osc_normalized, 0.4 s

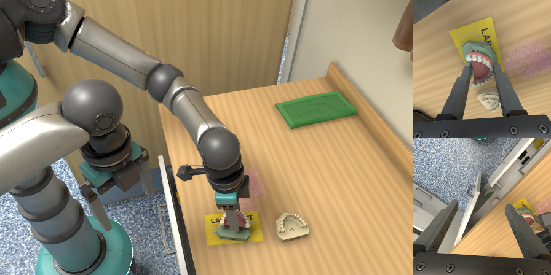R 397 59 203, 0 0 -100, 0 100 0, 80. L 505 237 53, 14 11 -98, -56 83 1, 37. Camera 693 -71 700, -45 51 -74, 75 66 0

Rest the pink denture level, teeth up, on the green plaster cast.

[0.000, 0.000, 0.000, 0.000, 0.000, 0.000, -1.00, 0.008, 0.002, -0.023, 0.000, 0.000, 0.000, 0.28]
